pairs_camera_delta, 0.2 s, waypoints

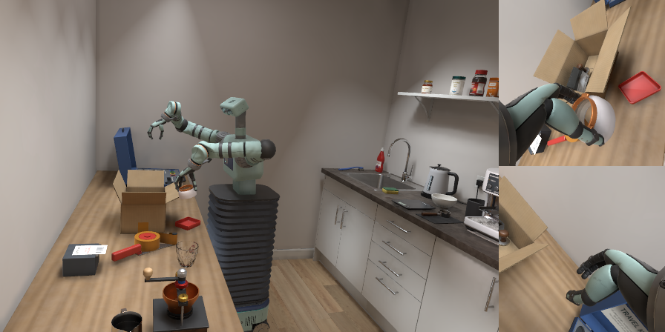R -544 -166 2087, -9 97 21, -94 -1 -34, 34, tips 12 16 104, 18 62 105, 3 62 105. L -289 106 1674, 7 98 17, 96 -3 -28, 68, tips 13 0 106, 18 -81 106, 3 -81 106. Base. Camera 733, 9 -97 -21

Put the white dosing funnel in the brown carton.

R: position x=+0 y=+0 z=+0 rotation rx=+0.0 ry=+0.0 rz=-0.1 grip=+1 thumb thumb_x=+0 thumb_y=+0 thumb_z=+0 index index_x=+1 index_y=-1 index_z=+0 middle middle_x=+0 middle_y=+0 middle_z=+0 | L: position x=-35 y=-22 z=+22 rotation rx=+0.0 ry=+1.2 rz=+0.2 grip=-15 thumb thumb_x=+1 thumb_y=-12 thumb_z=+1 index index_x=+0 index_y=+10 index_z=+1 middle middle_x=+0 middle_y=+4 middle_z=+0 | base forward=+0 left=+0 turn_left=+0.0
